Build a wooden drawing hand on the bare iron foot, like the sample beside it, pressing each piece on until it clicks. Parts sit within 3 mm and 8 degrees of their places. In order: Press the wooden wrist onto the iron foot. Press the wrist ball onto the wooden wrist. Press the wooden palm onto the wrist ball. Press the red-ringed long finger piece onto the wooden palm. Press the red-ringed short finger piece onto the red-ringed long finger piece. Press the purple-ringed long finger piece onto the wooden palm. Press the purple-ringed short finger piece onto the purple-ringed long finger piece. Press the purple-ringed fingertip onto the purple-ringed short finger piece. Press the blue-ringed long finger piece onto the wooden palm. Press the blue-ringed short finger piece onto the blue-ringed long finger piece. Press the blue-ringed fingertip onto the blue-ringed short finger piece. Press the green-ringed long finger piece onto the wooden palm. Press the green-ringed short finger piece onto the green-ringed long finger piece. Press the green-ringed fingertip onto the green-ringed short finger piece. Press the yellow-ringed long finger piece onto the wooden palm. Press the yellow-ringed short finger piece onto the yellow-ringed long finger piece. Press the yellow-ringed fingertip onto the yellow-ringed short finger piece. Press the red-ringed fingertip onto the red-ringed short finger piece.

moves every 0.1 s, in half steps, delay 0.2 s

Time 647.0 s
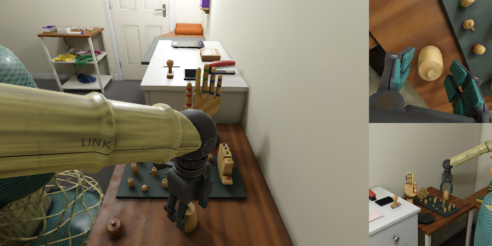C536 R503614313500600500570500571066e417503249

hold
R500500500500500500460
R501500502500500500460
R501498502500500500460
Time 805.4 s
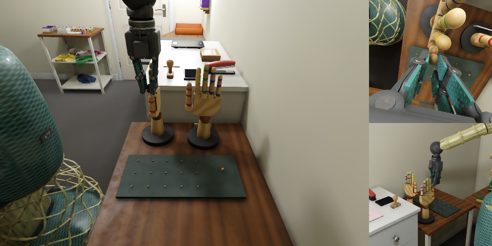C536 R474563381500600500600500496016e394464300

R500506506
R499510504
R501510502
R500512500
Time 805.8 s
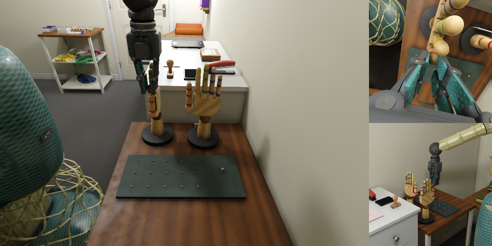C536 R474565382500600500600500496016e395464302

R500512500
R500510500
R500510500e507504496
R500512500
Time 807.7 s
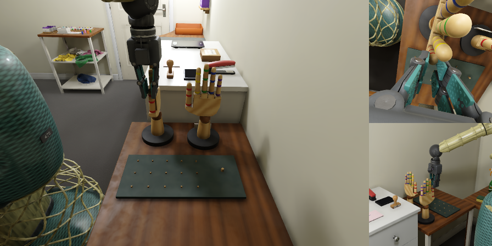C536 R474568382500600501600500496016e396464302

hold
hold
R500498500
R499490496
R499478490498500501533
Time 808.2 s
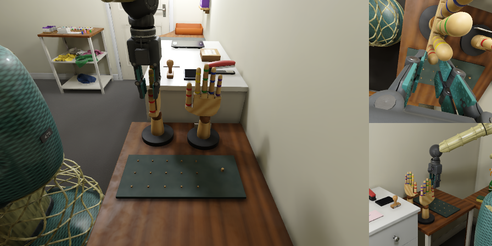C536 R474568382500600501600500496027e396464302

R499456480
R498436469e472498466
R496418455e469502448
R496408445e485516421
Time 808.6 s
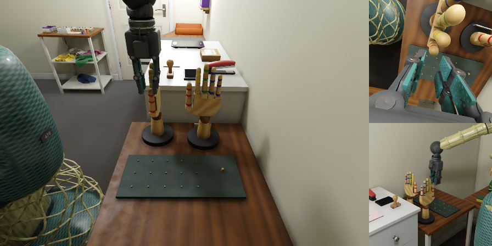C536 R474561379500600500600500496027e393463300

R496414447e504530408
R500432454e505528426
R500454469e498514461
R498470486
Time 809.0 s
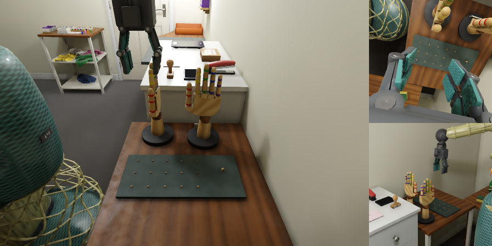C536 R474541366501600500600499497060e390468281

R498486494
hold
R500500500
hold
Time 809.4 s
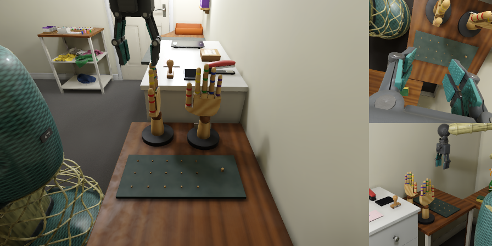C536 R474537364500600500600500496060e389468279

hold
hold
hold
hold
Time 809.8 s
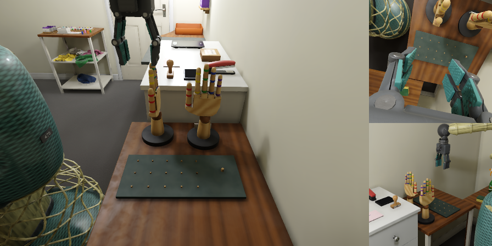C536 R474537364500600500600500496060e389468279

hold
hold
hold
hold
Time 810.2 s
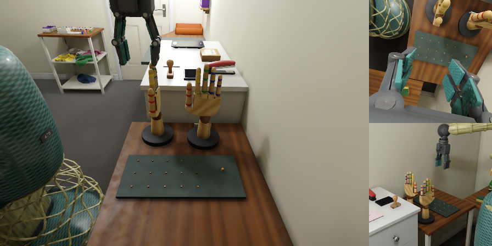C536 R474537364500600500600500496060e389468279

hold
hold
hold
hold
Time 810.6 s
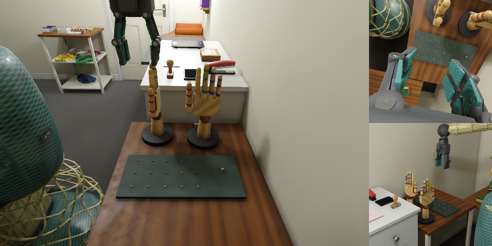C536 R474537364500600500600500497060e389468279

done
